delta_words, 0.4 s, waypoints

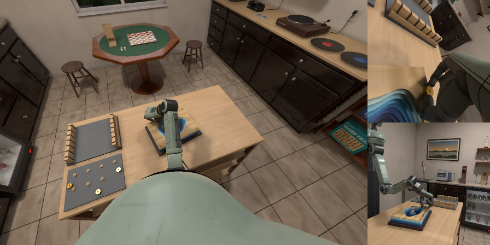R -187 733 555, 3 96 28, -97 -5 26, 10, tips 20 36 129, 24 76 131, 8 54 76, -13 51 68. Base. Camera 796, 0 81 59, 100 0 0

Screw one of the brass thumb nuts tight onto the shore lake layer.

R up 2 tipaway 1 ccw 4 open 9t501494500i499507499m500499506r500499505 B500500500
